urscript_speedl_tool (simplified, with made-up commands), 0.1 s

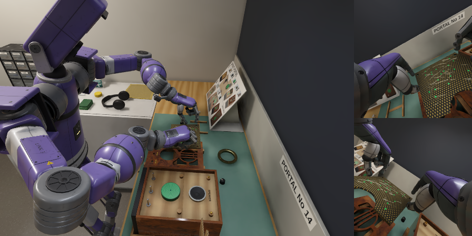R 60 537 579, 53 81 25, 77 -58 26, 16, tips 15 26 124, 15 69 126, 6 44 74, -10 40 66. L 72 547 740, 25 96 -15, -97 25 3, 18, tips 14 -24 124, 16 -70 126, 6 -43 74, -10 -40 66. Base. Camera 1641, 1 58 81, 100 -2 0

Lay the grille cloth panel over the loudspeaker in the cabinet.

right: speedl(in_tool([-0.201, -0.047, -0.052, 0.02, -0.18, 0.36]), a=5)
right: rq_move(254)
right: set_thumb([0.000, 0.000, 0.000])
right: set_index([0.000, 0.000, 0.000])
right: set_middle([0.000, 0.000, 0.000])
right: set_ring([0.000, 0.000, 0.000])
left: speedl(in_tool([0.205, 0.003, 0.037, 0.00, 0.00, 0.00]), a=5)
left: rq_move(212)
left: set_thumb([0.000, 0.000, 0.000])
left: set_index([0.000, 0.000, 0.000])
left: set_middle([0.000, 0.000, 0.000])
left: set_ring([0.000, 0.000, 0.000])
set_base([0.000, 0.000, 0.00])
